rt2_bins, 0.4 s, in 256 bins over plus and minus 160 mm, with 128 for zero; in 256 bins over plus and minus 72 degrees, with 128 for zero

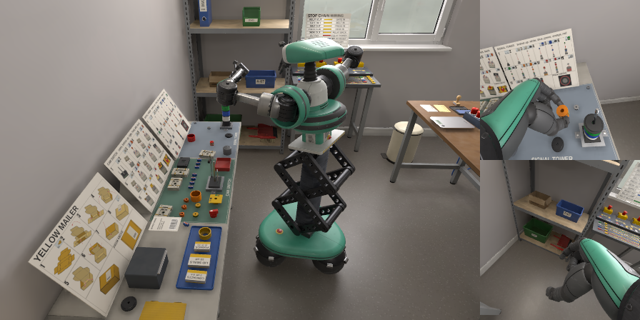R 480 -401 322, 30 24 -92, 62 -78 0, 43, tips 15 7 124, 15 86 126, 6 44 74, -10 40 66, -21 39 60. L 611 35 251, 30 -24 -92, -62 -78 0, 10, tips 15 -28 124, 15 -63 125, 7 -44 66, -10 -41 59, -22 -41 53. Base. Camera -600 1348 942, 53 -65 -55, -78 -63 -1

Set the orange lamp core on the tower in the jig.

0 128 128 128 128 128 128 143 128 128 128 128 128 128 128 128 128 128 128 128 128 128 128 150 88 150 128 128 128 255 128 128 128 128 128 128 128 128 128 128 128 128 128 128 128 128 128 128
